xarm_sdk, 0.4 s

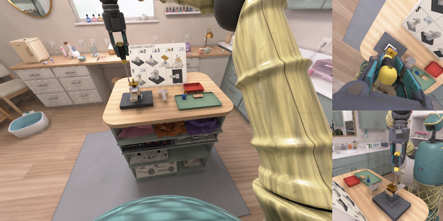R 770 162 306, 0 0 -100, 42 -91 0, 31. Base. Camera 132 -34 462, 76 -2 -65, -4 -100 -2
arm.set_servo_cartesian([769.7, 161.5, 306.2, -179.8, 0.2, 25.1])
arm.set_gripper_position(232)
base.move(0.0, 0.0, 0.0)

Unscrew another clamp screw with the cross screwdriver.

arm.set_servo_cartesian([772.1, 159.3, 306.5, -180.2, 0.3, -26.5])
arm.set_gripper_position(0)
base.move(0.1, 0.0, 0.0)
